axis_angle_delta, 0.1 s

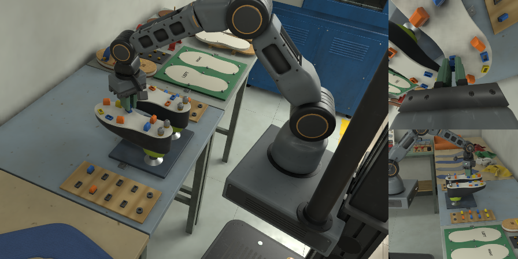R 545 170 177, -1 -1 -100, 25 97 -1, 11. Base. Camera -41 811 830, 36 -67 -65, -83 -55 10

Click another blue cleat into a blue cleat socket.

position: 0.0 0.0 -0.8; rotation: 0.63 0.23 0.74 0.2; gripper: 0.0
base: 0.0 0.0 0.0
